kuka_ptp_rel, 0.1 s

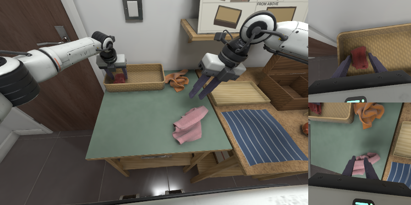R joints 93 58 -85 108 -81 81 -129, 459 -210 930, 9 26 -96, 0 -97 -26, 35. L joints 88 11 -98 41 -97 64 -146, 724 149 844, 38 0 -93, 0 -100 0, 70. Torso joints 312. Base. Head -5 50. Camera 147 -7 1276, 64 -6 -77, -9 -100 0

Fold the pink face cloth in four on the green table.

L: PTP_REL {A1 2.34, A2 2.38, A3 0.34, A4 4.84, A5 0.30, A6 2.27, A7 2.03}
